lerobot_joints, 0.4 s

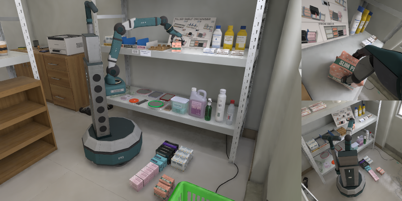R joints 13 8 79 53 28, 623 -97 999, 17 25 -95, 82 -57 0, 63, tips 15 7 124, 21 85 125, 4 85 125. Torso joints 323. Base. Camera -311 -1660 1253, 36 84 -40, 92 -40 -1
{"j1.pos": 12.7, "j2.pos": 7.9, "j3.pos": 79.2, "j4.pos": 52.5, "j5.pos": 28.2, "grip.pos": 66, "thumb_x.pos": 14.7, "thumb_y.pos": 6.5, "thumb_z.pos": 124.3, "index_x.pos": 20.8, "index_y.pos": 84.9, "index_z.pos": 125.0, "middle_x.pos": 4.1, "middle_y.pos": 84.8, "middle_z.pos": 124.7, "t1.pos": 322.7, "forward.pos": 0.0, "left.pos": 0.0, "turn_left.pos": 0.0}

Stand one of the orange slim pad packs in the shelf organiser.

{"j1.pos": 12.7, "j2.pos": 7.9, "j3.pos": 79.0, "j4.pos": 52.7, "j5.pos": 28.2, "grip.pos": 48, "thumb_x.pos": 15.9, "thumb_y.pos": 15.0, "thumb_z.pos": 124.3, "index_x.pos": 20.8, "index_y.pos": 77.9, "index_z.pos": 125.0, "middle_x.pos": 4.1, "middle_y.pos": 81.8, "middle_z.pos": 124.8, "t1.pos": 322.8, "forward.pos": 0.1, "left.pos": 0.0, "turn_left.pos": 0.0}
